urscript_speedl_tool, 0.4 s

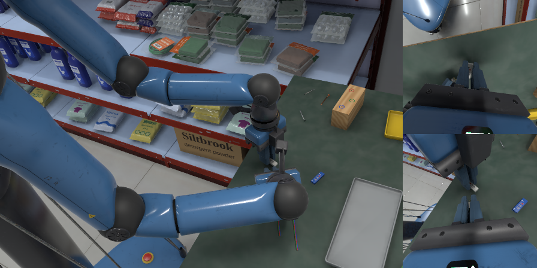R 51 775 612, -7 62 78, 100 0 9, 9. L 48 781 675, 0 100 0, 77 0 64, 11. Camera 810, -11 70 70, 99 16 0

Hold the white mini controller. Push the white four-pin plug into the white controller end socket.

speedl(in_tool([0.007, 0.001, 0.010, 0.00, 0.00, 0.00]), a=5) # right
rq_move(255) # right
speedl(in_tool([-0.013, -0.015, 0.002, 0.00, 0.00, 1.28]), a=5) # left
rq_move(254) # left
